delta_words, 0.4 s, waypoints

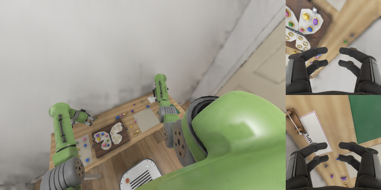R 139 743 581, 0 100 0, 17 0 -99, 25, tips 18 -21 131, 18 21 130, -18 21 130, -18 -20 130. L -397 673 324, 14 95 26, -87 -1 50, 26, tips 18 21 131, 18 -21 131, -18 -21 131, -18 21 131. Base. Camera 821, 0 76 64, 100 0 0

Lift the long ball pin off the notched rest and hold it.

R down 12 tipaway 0 open 1t500500500i500500500m500500500r500500500 L down 11 close 1t500500499i500500500m500500500r500500500 B500500500
